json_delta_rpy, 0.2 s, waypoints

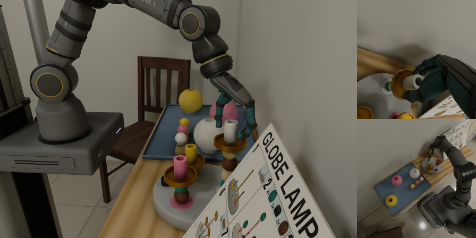R 523 -153 186, -16 7 -98, 85 -50 -17, 41, tips 13 13 105, 18 66 105, 3 66 105. Base. Camera 479 -659 410, -12 92 -38, 99 12 -3

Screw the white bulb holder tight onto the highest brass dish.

{"arm": {"position": {"x": 2.0, "y": 1.0, "z": 0.6}, "rotation": {"roll": 6.4, "pitch": 9.5, "yaw": 49.6}, "thumb": {"thumb_x": -0.2, "thumb_y": -0.8, "thumb_z": 0.0}, "index": {"index_x": 0.0, "index_y": 0.9, "index_z": 0.0}, "middle": {"middle_x": 0.0, "middle_y": -0.3, "middle_z": 0.0}}, "base": {"forward": 0.3, "left": -0.3, "turn_left": 0.0}}
